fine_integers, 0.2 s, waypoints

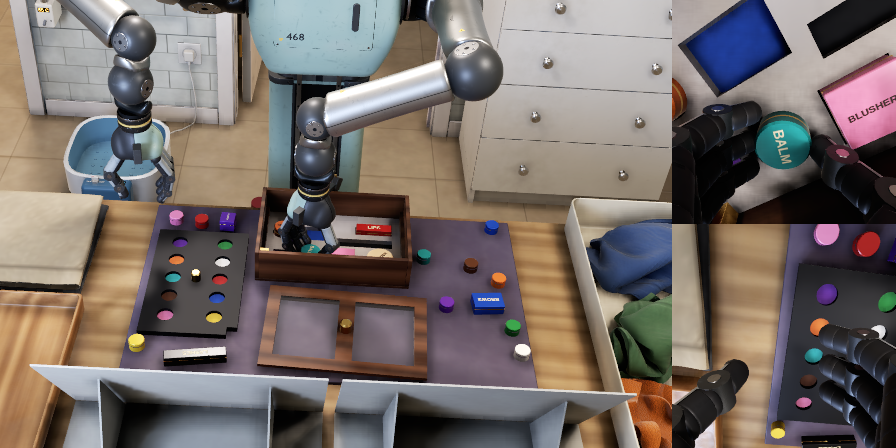R 414 -333 177, 1 1 -100, -17 98 1, 50, tips 0 -35 145, 23 33 146, 0 33 146, -23 33 146. L 421 -13 45, -1 0 -100, 59 80 -1, 35, tips 0 26 145, 23 -24 146, 0 -26 147, -23 -25 147. Base. Camera 1822 -46 1314, -76 4 -65, 1 100 6
41351,-33271,17680,-2738,31236,132,4961,0,-3467,14494,2303,3263,14648,0,3263,14648,-2303,3264,14648,42079,-1293,4530,-9802,-29743,56,3479,0,2643,14514,2303,-2429,14644,0,-2606,14738,-2303,-2453,14655,0,0,0

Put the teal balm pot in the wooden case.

41353,-33299,17669,-2738,31235,122,4983,0,-3434,14494,2303,3260,14645,0,3260,14644,-2303,3260,14644,42055,-1269,4524,-9812,-29727,33,4142,0,3106,14546,2303,-2848,14647,0,-3066,14769,-2303,-2871,14658,11,-9,-5
